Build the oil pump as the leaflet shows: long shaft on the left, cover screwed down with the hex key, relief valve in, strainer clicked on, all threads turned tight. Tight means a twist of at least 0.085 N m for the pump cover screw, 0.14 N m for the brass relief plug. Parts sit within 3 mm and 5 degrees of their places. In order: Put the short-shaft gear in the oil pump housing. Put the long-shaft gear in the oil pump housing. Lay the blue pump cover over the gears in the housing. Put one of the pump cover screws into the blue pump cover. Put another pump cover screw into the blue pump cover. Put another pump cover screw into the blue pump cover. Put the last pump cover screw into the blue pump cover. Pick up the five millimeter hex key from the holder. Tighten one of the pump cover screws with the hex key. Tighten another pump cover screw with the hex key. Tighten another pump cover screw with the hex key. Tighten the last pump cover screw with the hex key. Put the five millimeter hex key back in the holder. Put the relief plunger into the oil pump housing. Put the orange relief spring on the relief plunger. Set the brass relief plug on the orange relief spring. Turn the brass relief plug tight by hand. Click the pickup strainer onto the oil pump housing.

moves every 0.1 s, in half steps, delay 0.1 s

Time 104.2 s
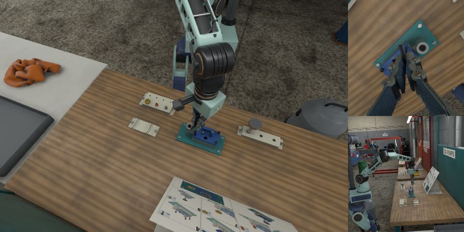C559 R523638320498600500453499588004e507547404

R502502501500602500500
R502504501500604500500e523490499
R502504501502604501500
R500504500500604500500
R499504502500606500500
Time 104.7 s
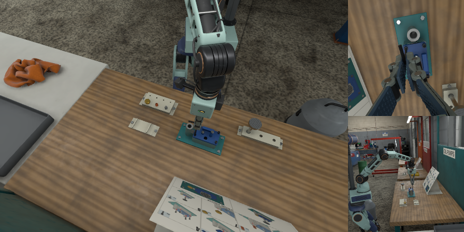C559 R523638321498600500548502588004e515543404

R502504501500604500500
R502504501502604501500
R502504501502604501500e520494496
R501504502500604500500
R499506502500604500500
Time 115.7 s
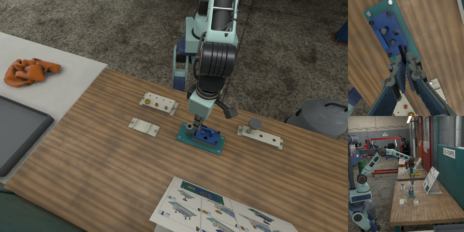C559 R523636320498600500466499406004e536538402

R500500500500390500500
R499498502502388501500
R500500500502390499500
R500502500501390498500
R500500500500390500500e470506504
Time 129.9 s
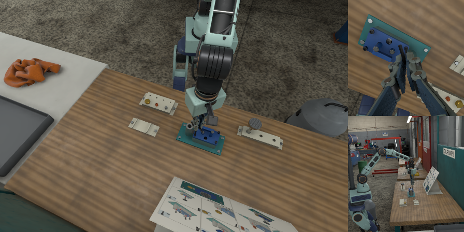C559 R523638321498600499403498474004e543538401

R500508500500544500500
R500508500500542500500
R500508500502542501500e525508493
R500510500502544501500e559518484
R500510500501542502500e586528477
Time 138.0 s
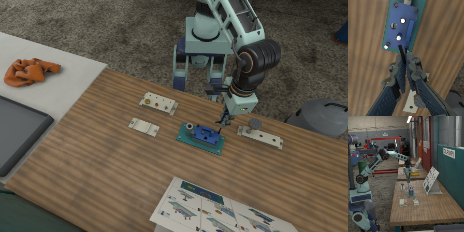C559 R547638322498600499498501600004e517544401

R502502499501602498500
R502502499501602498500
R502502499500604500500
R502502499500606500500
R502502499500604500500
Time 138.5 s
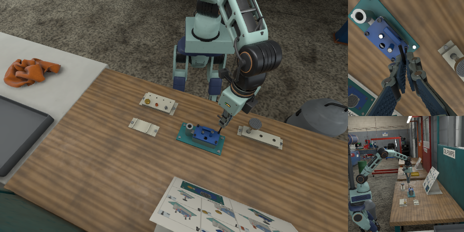C559 R547638322498600500582502557004e525540402

R502502499498604499500e520492504
R502502499498604499500
R501504498498604499500
R501504498500604500500
R501504498500604500500
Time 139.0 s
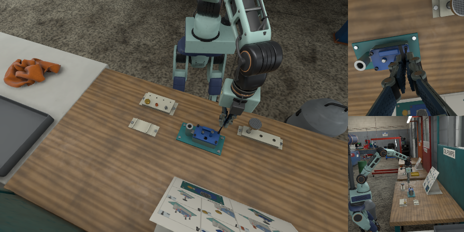C559 R547638322498600500593502463004e532538403

R500504500498604499500
R500504500498606499500
R501504498500606500500
R501504498500604500500e519496499
R502504501499604502500
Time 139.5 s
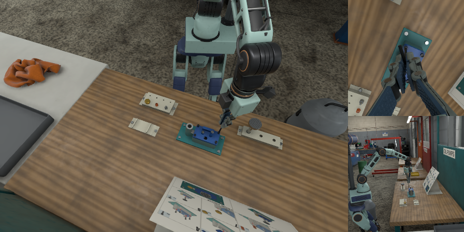C559 R547638322498600500510501400004e540536403

R502504501498604501500
R500504500498604499500
R500504500498604499500
R501504498500604500500
R501504498500598500500e515502498
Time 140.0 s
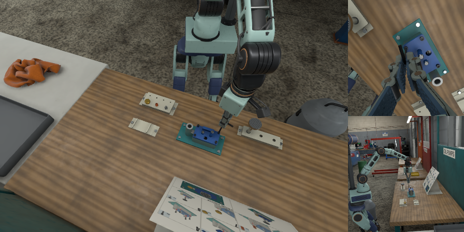C559 R547637322499600500422499437004e547535403

R500504500500560500500
R500504500500520500500
hold
hold
R500496500498492499500
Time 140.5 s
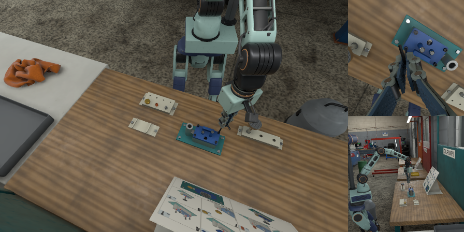C559 R547637322498600500408498461004e548536403

R500488500498478499500
R500486500500442500500
R500494500500408500500
R498502499500392500500
R498502499501390498500
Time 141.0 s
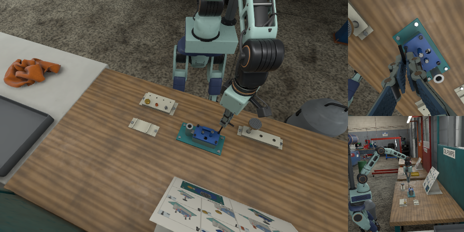C559 R547636322498600499439498421004e546535404

R499500502502390499500
R500500500500388500500
R500500500500390500500e471504500
R500500500500390500500
R498498499500392500500
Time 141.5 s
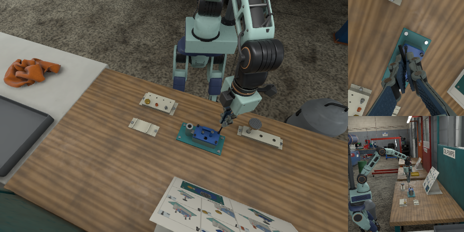C559 R547636322498600500539500408004e539536404

R500500500500390500500
R500500500500392500500
R500500500501390498500
R499500502501390498500e468510497
R500500500500390500500
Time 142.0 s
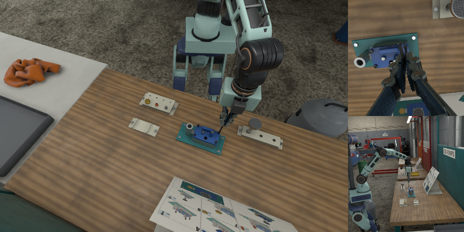C559 R547636322499600500600501497004e530538403

R500500500500390500500
R502500501500390500500
R500500500498390499500e468512497
R500500500498388499500
R498498499500390500500
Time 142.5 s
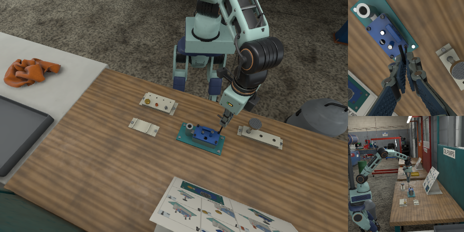C559 R547636322499600499561501579004e524540403

R500500500500390500500
R500500500500392500500
R499500502500388500500e466522494
R500500500500388500500
R498500499500392500500
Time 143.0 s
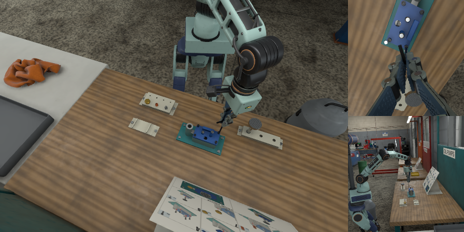C559 R547636322498600500462500592004e516545401

R500500500498390499500
R500500500498390499500
R500500500500388500500e471528492
R500500500500388500500
R498500499500390500500
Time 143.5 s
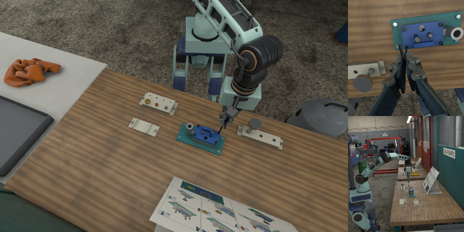C559 R547636322499600500401499514004e509551399

R500500500500396500500
R500502500500436500500
R500506500500478500500
R500510500
R500512500
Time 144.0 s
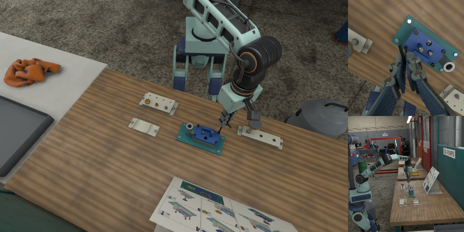C559 R547637322499600500411499455004e505556398

R500508500
hold
hold
R500500500500544500500e503494503
R500500500500588500500
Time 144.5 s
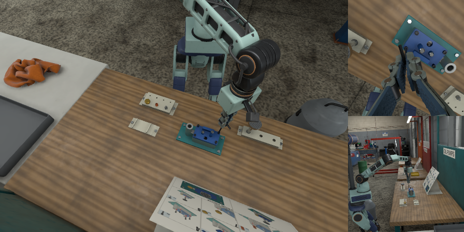C559 R547638322499600500409499459004e505556397

R500500500499604502500
R502502501499604502500
R502502501499602502500e521478506
R502502501500604500500
R502502501500604500500
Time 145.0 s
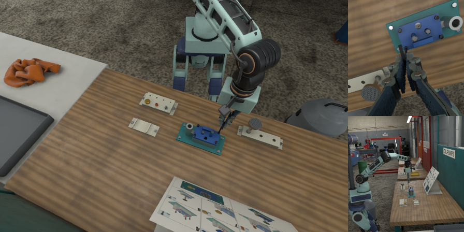C559 R547638322498600499420499560004e511549400

R502502501500604500500
R502500499500604500500
R502500499501604498500e524486503
R502502499501604498500
R502502499500604500500
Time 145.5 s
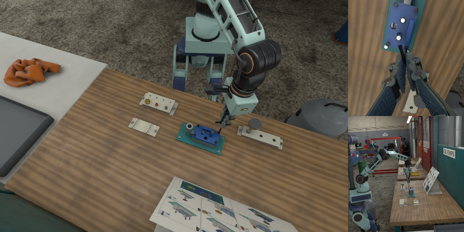C559 R547638322498600500497500600004e517544401

R502502499500604500500
R502502499500602500500
R500502500499604498500e520488504
R500502500500604500500
R501502498500606500500
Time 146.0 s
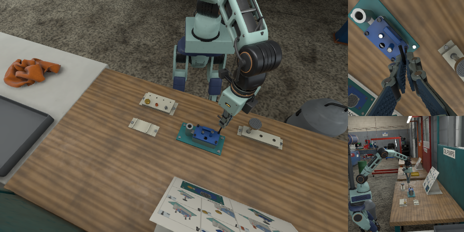C559 R547638322498600499582502558004e525540402

R502502499500606500500
R502502501500606500500
R500504500500604500500e518494501
R500504500500602500500
R500504500499602498500
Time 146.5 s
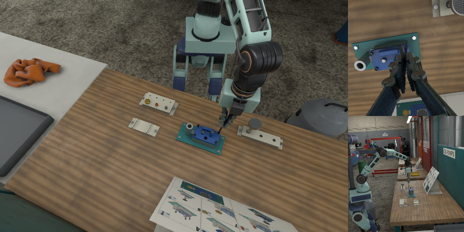C559 R547638322498600500589502454004e533537403

R500504500498606499500
R502504499500604500500
R502504499500604500500
R501504498500604500500
R500504500498606499500
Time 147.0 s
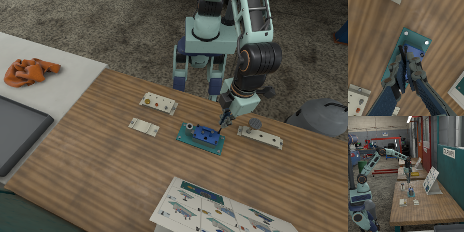C559 R547638322498600500510500400004e541536403

R500504500498604499500e516498503
R500504500498604499500
R501504498500606500500
R501504498500604500500
R501504498500596500500
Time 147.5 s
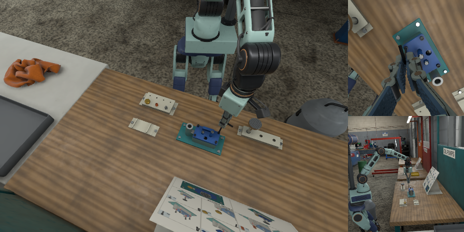C559 R547638322498600500422499438004e547536403

R500504500498560499500
hold
R501504498499502502500
R501504498
hold
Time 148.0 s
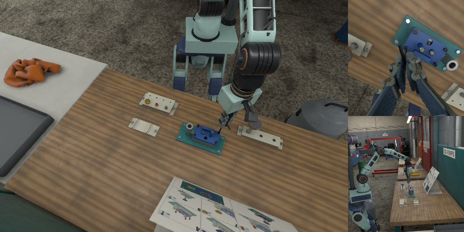C559 R547638322498600500408498461004e549535404

hold
R498496499498492499500
R498488499500478500500
R501488498500442500500
R500494500500406500500
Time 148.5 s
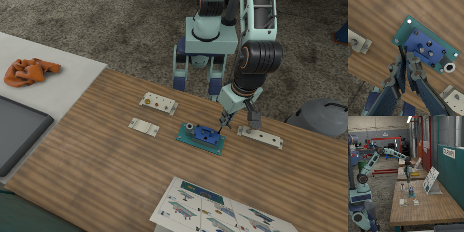C559 R547636322498600500413498450004e548535404

R500500500501392498500
R498500499501392498500e467502499
R498500499500390500500
R499500502500390500500
R501500502500390500500
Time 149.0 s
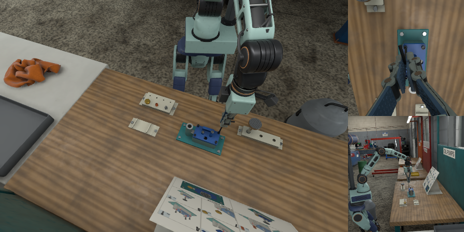C559 R547636322498600499498499400004e542535404

R500500500500390500500
R499500498500390500500
R501500498500392500500e468508497
R500500500500390500500
R499500502500390500500
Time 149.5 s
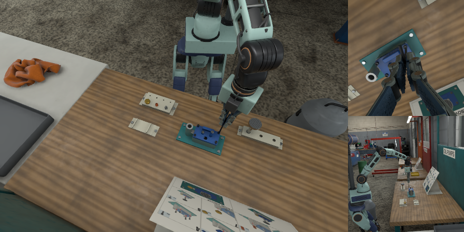C559 R547636322498600499585501448004e535536404

R499500502501390498500
R500500500500390500500
R501500498500390500500
R500500500500390500500
R500498500500390500500e468514495
